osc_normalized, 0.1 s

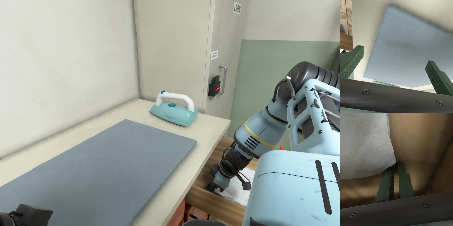R 310 -624 738, 41 5 -91, -13 99 -1, 10. L 435 -152 982, 13 -55 -83, 98 22 1, 110. Head -59 25. Camera 169 -79 1323, 47 -78 -42, -86 -52 0

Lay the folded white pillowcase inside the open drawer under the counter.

[0.002, -0.002, 0.017, 0.000, 0.000, 0.000, 0.65, 0.000, 0.000, 0.000, 0.000, 0.000, 0.000, -1.00, 0.000, 0.000]
